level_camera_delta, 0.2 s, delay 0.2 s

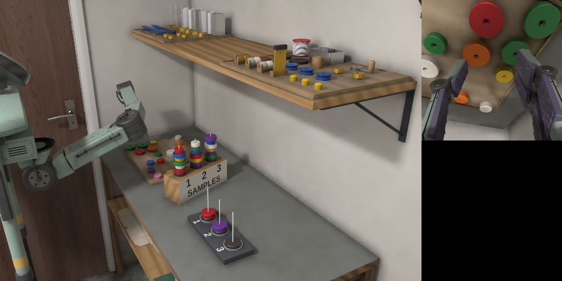R -349 720 1783, 18 97 19, -74 1 68, 58. Base. Camera 822, -1 39 92, 100 2 0

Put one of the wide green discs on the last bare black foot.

R490525549502497499500 B500500500
